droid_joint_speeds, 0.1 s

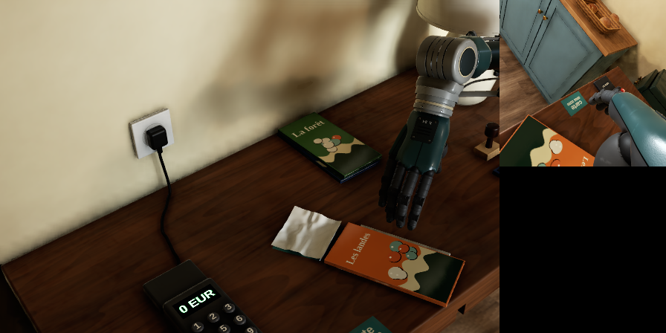R joints 89 65 -69 112 111 -74 -21, 459 -155 1062, -1 1 -100, 36 93 0, 96, tips 15 -28 114, 21 121 115, 4 122 116, -13 122 112, -29 118 91. Torso joints 651. Camera 579 653 1758, 15 -77 -62, -99 -15 -6

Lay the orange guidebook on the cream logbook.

done
